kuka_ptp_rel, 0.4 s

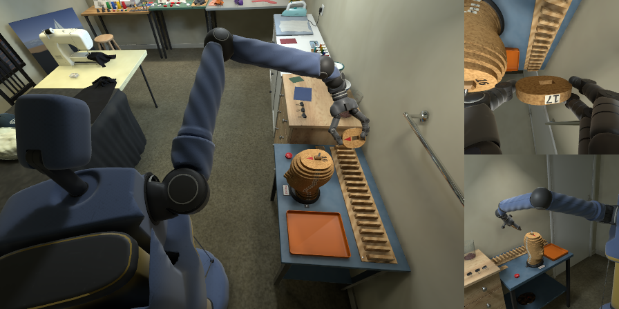R joints 114 17 97 96 28 50 -135, 276 -961 346, -69 -18 -70, -2 -96 27, 83, tips 0 -56 177, 15 61 178, -15 37 177. Torso joints 619. Base. Camera -281 -339 1060, 63 -9 -77, -20 -98 -5

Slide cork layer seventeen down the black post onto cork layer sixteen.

PTP_REL {A1 -13.62, A2 -6.40, A3 -2.51, A4 2.01, A5 -1.17, A6 12.58, A7 -8.18}
GRIP(68.4)
